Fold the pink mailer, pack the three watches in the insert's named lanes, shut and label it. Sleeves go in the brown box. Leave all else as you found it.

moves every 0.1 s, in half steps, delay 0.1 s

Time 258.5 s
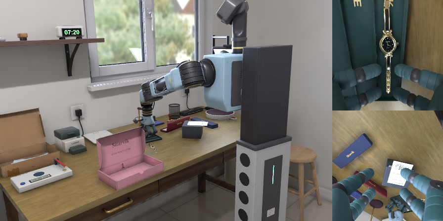C514 R570582681479597508502508400039t519472631i519527631m481528631r481472631e656546674 L470642671501600501448500586016t519516609i519484609m481484609r481516609e482561599

L502462495500504500500t500505500i500495500m500495500r500506501
L502442495500524500500
L503432489500548500500
L506424474500568500500r500502500
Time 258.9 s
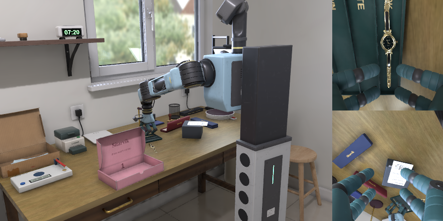C514 R570583681479597508502508400039t519472631i519527631m481528631r481472631e656546674 L470638671501600501452500587022t519520609i519481609m481481609r481519609e480559598

L511426455500576500500i500499500
L516440431500580500500
L520460410500580500500
L525480398499580498500e446476418
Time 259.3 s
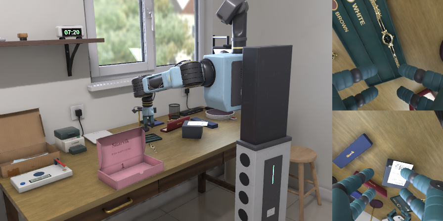C514 R570583681479597507502508400039t519472631i519527631m481528631r481472631e656546674 L472626663500600501495499600025t519521609i519479609m481479609r481521609e468552586

L527490393497580499500e454480415
L527496393497580499500
L527500393497580499500
L528500392497580499500
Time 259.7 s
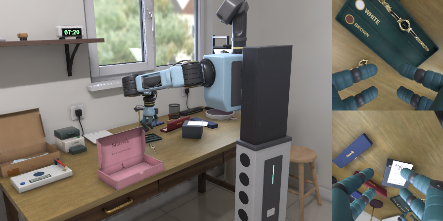C514 R570582681479597507502508400039t519472631i519527631m481528631r481472631e656546674 L475624649500600501533499594026t519521609i519479609m481479609r481521609e462550575

L527502390497580499500
L528504392498580501500
L526510396498580501500
L523524407499572498500
